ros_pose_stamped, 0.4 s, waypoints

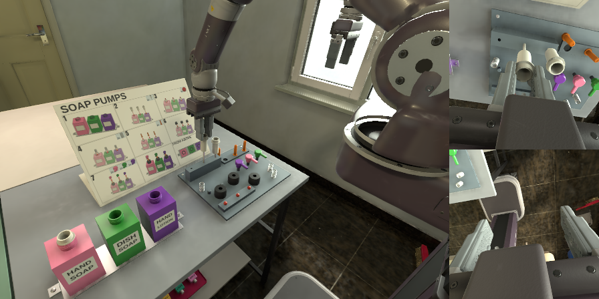R 349 -276 361, 0 0 -100, 0 -100 0, 94. L 529 143 156, 0 1 -100, 0 -100 -1, 24. Base. Camera 35 536 519, 59 -59 -55, -68 -73 5
right_pose: {position: {x: 0.3490, y: -0.2756, z: 0.3614}, orientation: {x: 1.000, y: 0.000, z: -0.001, w: 0.002}}
right_gripper: {position: 0.0940}
left_pose: {position: {x: 0.5293, y: 0.1427, z: 0.1559}, orientation: {x: -1.000, y: 0.002, z: -0.002, w: 0.004}}
left_gripper: {position: 0.0236}
base: {forward: 0.0000, left: 0.0000, turn_left: 0.000}

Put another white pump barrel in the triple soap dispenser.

right_pose: {position: {x: 0.3485, y: -0.2761, z: 0.3615}, orientation: {x: 1.000, y: 0.000, z: 0.000, w: 0.002}}
left_pose: {position: {x: 0.5131, y: 0.1940, z: 0.2238}, orientation: {x: -1.000, y: 0.002, z: 0.000, w: 0.004}}
left_gripper: {position: 0.0215}
base: {forward: -0.0002, left: 0.0000, turn_left: 0.000}
